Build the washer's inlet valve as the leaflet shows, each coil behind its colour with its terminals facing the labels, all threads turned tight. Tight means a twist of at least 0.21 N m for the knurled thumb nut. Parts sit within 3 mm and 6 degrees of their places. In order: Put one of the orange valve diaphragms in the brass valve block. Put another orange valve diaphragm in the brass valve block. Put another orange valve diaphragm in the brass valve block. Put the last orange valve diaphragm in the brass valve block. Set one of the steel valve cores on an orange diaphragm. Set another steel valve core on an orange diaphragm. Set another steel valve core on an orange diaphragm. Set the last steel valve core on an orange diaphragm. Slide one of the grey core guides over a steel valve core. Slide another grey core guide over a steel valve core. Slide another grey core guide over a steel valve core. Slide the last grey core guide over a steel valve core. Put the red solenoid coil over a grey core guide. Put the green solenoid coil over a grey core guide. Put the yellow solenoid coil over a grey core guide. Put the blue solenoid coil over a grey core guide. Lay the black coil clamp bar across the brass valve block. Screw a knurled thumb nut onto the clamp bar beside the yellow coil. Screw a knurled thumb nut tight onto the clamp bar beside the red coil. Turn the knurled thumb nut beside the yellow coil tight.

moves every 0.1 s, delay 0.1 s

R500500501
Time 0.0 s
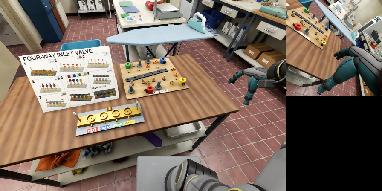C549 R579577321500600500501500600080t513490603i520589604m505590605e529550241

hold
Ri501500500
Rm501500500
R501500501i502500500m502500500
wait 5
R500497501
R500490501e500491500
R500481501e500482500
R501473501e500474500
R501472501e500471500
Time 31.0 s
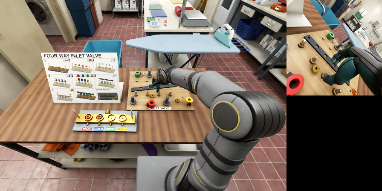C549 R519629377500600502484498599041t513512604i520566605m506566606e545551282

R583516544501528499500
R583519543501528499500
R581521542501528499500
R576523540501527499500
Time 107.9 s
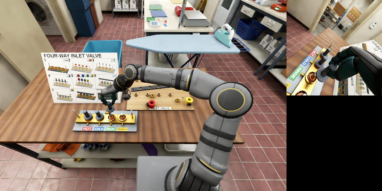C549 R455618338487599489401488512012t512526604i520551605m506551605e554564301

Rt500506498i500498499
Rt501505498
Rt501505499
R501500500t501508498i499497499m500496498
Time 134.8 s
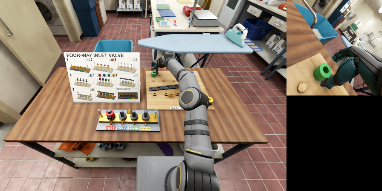C549 R519640431495599516474483595062t513502605i520576606m506576606e545592322

hold
hold
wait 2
R500505501500501500500t500505500i500495500m499495500
R499511502501501500500t500511500i500490500m499489500
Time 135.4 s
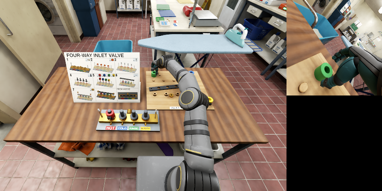C549 R519640431495599516474483595062t513502605i520576606m506576606e545593322

R499515502t500512500i500489500m500488500
R499515502t500511500i500490500m500493500
R500510501t500503500i500495500m500495500
Rt500503500i500497500
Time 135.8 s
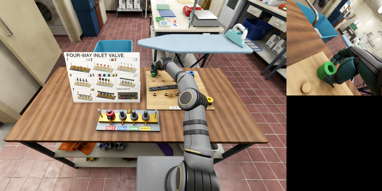C549 R518644431496598517474482595038t513514605i520564606m505565606e545594323

R501502500t500503500i500497500m500496499
Rt501513498i499493499m500493498
Rt501520495i499490497m500490496
Rt501520495i499490498
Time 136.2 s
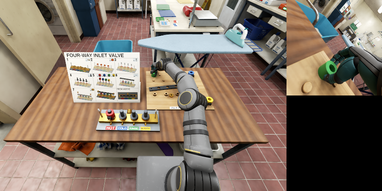C549 R518645431496598517475482595036t513514605i520563606m505563605e545595323

Rt501520495i499489498m500488497
R500498500t501518496m500489498
R501486500m500490498
R501471499500502500500t501515497i499491498
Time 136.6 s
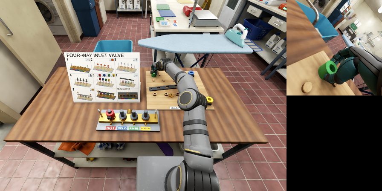C549 R518645431496598517475482595035t513515604i520562605m506563605e545595323

R502449494500509500500t501512498i499494499m499493498
R503434488500519500500t500509499i499495500m499494499
R504426480500531500500t500508499i499496500m500495499e483445476
R507425472500540500500t500507499i500497499m500496499
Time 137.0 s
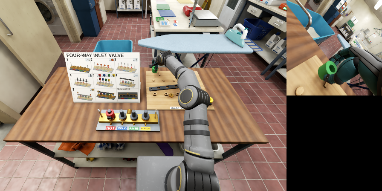C549 R519631430497598517484483597036t513514604i520562606m505562606e543588320

R511429462500545500500t500506499i500497499m500497499
R515435453500548500500t500505499i500498499
R519446443500549500500t501508499i499497500
R521458435501550499500t501513498i499496499m500495498
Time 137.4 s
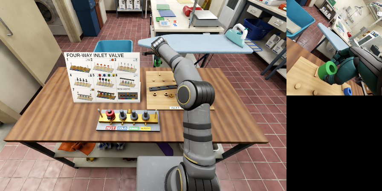C549 R522610419505599516529483594037t513513604i520562605m505562606e536571311

R523471429500550499500t501518497i499493499m500492498
R524481425500550499500i499492499
R525489423500550499500
R524494422499549500500t501514498i499493499
